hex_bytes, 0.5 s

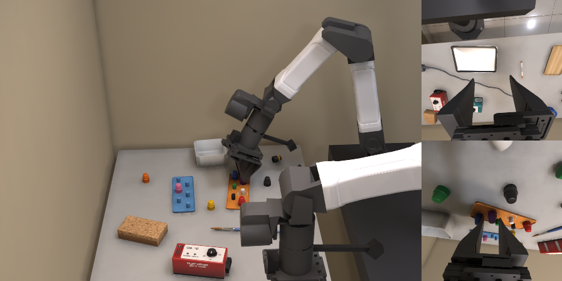R 55 1014 1479, -48 87 -12, 24 1 -97, 31. L 160 854 841, -1 100 0, 2 0 -100, 75. Camera 1044, -2 52 85, 100 4 0

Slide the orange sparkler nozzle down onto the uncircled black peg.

6C47BC71C82F7F988D961800800800800800800000
